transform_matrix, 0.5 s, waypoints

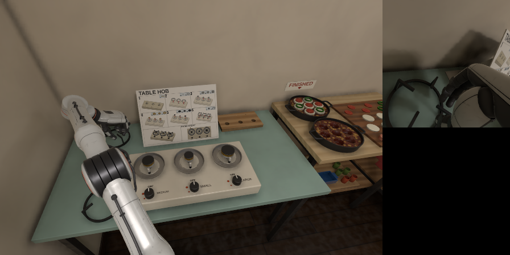R 794 211 68, 0 -1 -100, 61 -79 1, 26, tips 21 43 176, 34 90 178, 9 90 178, -14 57 94, -30 56 85. Base. Camera 9 -21 762, 73 -15 -67, -21 -98 0
matrix: 0.791 0.612 -0.001 0.794 0.612 -0.791 -0.009 0.211 -0.006 0.006 -1.000 0.068; gripper: 0.026; thumb: 0.021 0.043 0.176; index: 0.034 0.090 0.178; middle: 0.009 0.090 0.178; ring: -0.014 0.057 0.094; little: -0.030 0.056 0.085
base: 0.000 0.000 0.000

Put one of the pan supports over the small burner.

matrix: 0.791 0.612 0.001 0.794 0.612 -0.791 -0.008 0.211 -0.004 0.007 -1.000 0.062; gripper: 0.023; thumb: 0.021 0.045 0.176; index: 0.034 0.087 0.178; middle: 0.009 0.087 0.178; little: -0.030 0.055 0.084
